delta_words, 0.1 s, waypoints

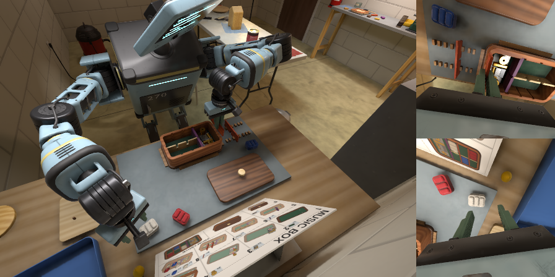R -184 562 149, -1 100 1, -50 1 -87, 54. L 61 555 550, 1 100 1, -89 1 -45, 5. Base. Camera 681, 3 76 65, 100 -3 0

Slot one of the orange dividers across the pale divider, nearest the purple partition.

R up 1 away 1 ccw 1 L left 68 near 33 tipaway 0 close 5 B500500500
